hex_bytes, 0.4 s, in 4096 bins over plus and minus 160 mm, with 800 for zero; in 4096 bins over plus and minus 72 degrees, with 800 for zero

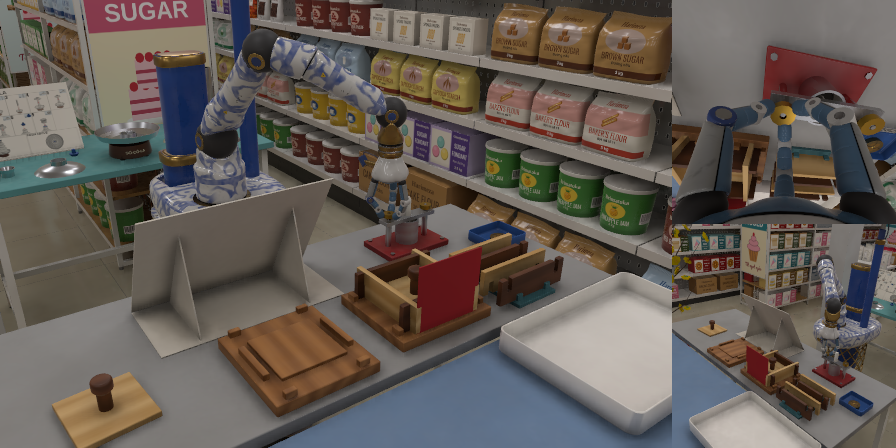R 128 591 1399, 1 100 1, 97 -1 25, 23, tips 0 -20 146, 16 10 146, -16 11 146. Base. Camera 700, 0 41 91, 100 1 0

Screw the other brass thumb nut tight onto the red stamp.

8028008098087FFDAFF05800800800800800800800800800800800800
